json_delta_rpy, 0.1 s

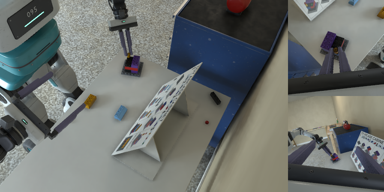R 456 -199 1127, 11 99 -7, 92 -13 -37, 128. L 382 276 836, 44 -36 -82, -64 -77 0, 14. Base. Camera 893 -520 1824, -26 51 -82, 86 50 4

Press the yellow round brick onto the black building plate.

{"left": {"position": {"x": -0.2, "y": 0.4, "z": -3.0}, "grip": 0.00}}
